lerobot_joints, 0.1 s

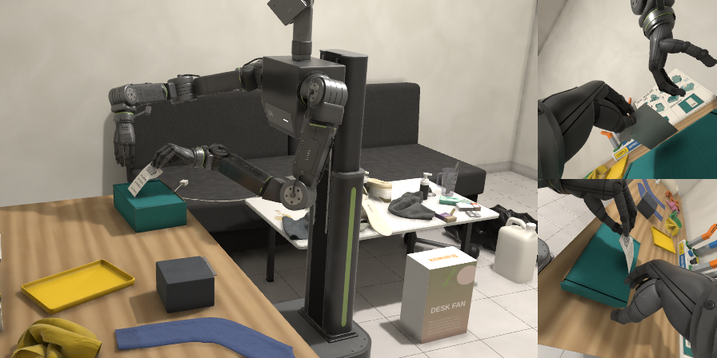R joints 75 30 -72 72 92 -74 -41, 591 -116 932, -3 -17 -98, 20 96 -17, 50, tips 13 8 105, 18 70 105, 3 70 105, -10 71 102, -23 72 92. L joints 14 7 -49 107 -70 -57 71, 540 2 944, 86 5 -50, -50 -3 -87, 0, tips 13 -34 104, 18 -43 105, 3 -43 105, -10 -39 102, -23 -40 92. Torso joints 712. Base. Camera 1012 1788 1499, -41 -86 -31, -91 42 3
{"right_j1.pos": 74.7, "right_j2.pos": 30.1, "right_j3.pos": -72.2, "right_j4.pos": 71.5, "right_j5.pos": 91.6, "right_j6.pos": -74.3, "right_j7.pos": -41.5, "right_grip.pos": 62, "right_thumb_x.pos": 12.7, "right_thumb_y.pos": 7.9, "right_thumb_z.pos": 104.8, "right_index_x.pos": 17.8, "right_index_y.pos": 70.3, "right_index_z.pos": 105.3, "right_middle_x.pos": 3.3, "right_middle_y.pos": 70.3, "right_middle_z.pos": 105.0, "right_ring_x.pos": -10.4, "right_ring_y.pos": 71.0, "right_ring_z.pos": 102.1, "right_little_x.pos": -23.2, "right_little_y.pos": 72.4, "right_little_z.pos": 91.6, "left_j1.pos": 13.7, "left_j2.pos": 7.2, "left_j3.pos": -49.4, "left_j4.pos": 106.7, "left_j5.pos": -69.6, "left_j6.pos": -56.6, "left_j7.pos": 71.0, "left_grip.pos": 0, "left_thumb_x.pos": 12.8, "left_thumb_y.pos": -34.2, "left_thumb_z.pos": 103.7, "left_index_x.pos": 18.0, "left_index_y.pos": -42.9, "left_index_z.pos": 105.2, "left_middle_x.pos": 3.1, "left_middle_y.pos": -43.3, "left_middle_z.pos": 105.2, "left_ring_x.pos": -10.0, "left_ring_y.pos": -39.0, "left_ring_z.pos": 101.6, "left_little_x.pos": -23.5, "left_little_y.pos": -39.6, "left_little_z.pos": 92.0, "t1.pos": 712.0, "forward.pos": 0.0, "left.pos": 0.0, "turn_left.pos": 0.0}

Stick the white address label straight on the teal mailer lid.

{"right_j1.pos": 74.8, "right_j2.pos": 30.1, "right_j3.pos": -72.2, "right_j4.pos": 71.4, "right_j5.pos": 91.7, "right_j6.pos": -74.4, "right_j7.pos": -41.5, "right_grip.pos": 63, "right_thumb_x.pos": 12.8, "right_thumb_y.pos": 7.6, "right_thumb_z.pos": 104.8, "right_index_x.pos": 17.8, "right_index_y.pos": 70.6, "right_index_z.pos": 104.5, "right_middle_x.pos": 3.3, "right_middle_y.pos": 70.5, "right_middle_z.pos": 105.0, "right_ring_x.pos": -10.5, "right_ring_y.pos": 70.6, "right_ring_z.pos": 102.1, "right_little_x.pos": -23.3, "right_little_y.pos": 72.4, "right_little_z.pos": 91.6, "left_j1.pos": 12.1, "left_j2.pos": 7.5, "left_j3.pos": -51.5, "left_j4.pos": 103.0, "left_j5.pos": -74.5, "left_j6.pos": -56.6, "left_j7.pos": 77.4, "left_grip.pos": 0, "left_thumb_x.pos": 13.7, "left_thumb_y.pos": -42.1, "left_thumb_z.pos": 101.0, "left_index_x.pos": 17.4, "left_index_y.pos": -37.0, "left_index_z.pos": 103.0, "left_middle_x.pos": 3.6, "left_middle_y.pos": -40.5, "left_middle_z.pos": 103.3, "left_ring_x.pos": -10.6, "left_ring_y.pos": -39.2, "left_ring_z.pos": 101.9, "left_little_x.pos": -23.4, "left_little_y.pos": -39.5, "left_little_z.pos": 92.0, "t1.pos": 711.2, "forward.pos": 0.0, "left.pos": 0.0, "turn_left.pos": 0.0}
